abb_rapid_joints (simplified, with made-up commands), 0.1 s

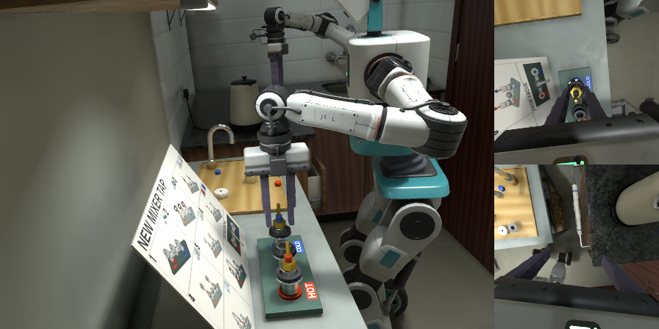R joints 120 53 -97 109 -67 100 -123, 400 -240 1070, 0 0 -100, 0 -100 0, 128. L joints 123 104 -113 108 86 -102 -70, 304 539 933, 0 0 -100, -97 -24 0, 37. Torso joints 343. Base. Camera 188 1274 1367, 22 -90 -37, -98 -20 -9
T_ROB_R: MoveAbsJ [120.1,53.2,-96.7,109.4,-67.1,100.5,-122.7], v10, fine, tool0;
T_ROB_R: g_MoveTo 128.0;
T_ROB_L: MoveAbsJ [123.4,103.5,-112.5,107.9,86.0,-101.7,-70.5], v10, fine, tool0;
T_ROB_L: g_MoveTo 37.3;
Set_torso [343.3];
Set_base [0.0,0.0,0.0];

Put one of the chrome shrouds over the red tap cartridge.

T_ROB_L: MoveAbsJ [123.6,102.0,-111.1,108.7,87.4,-103.2,-68.3], v100, fine, tool0;
T_ROB_L: g_MoveTo 56.3;
Set_base [-0.2,0.0,0.0];
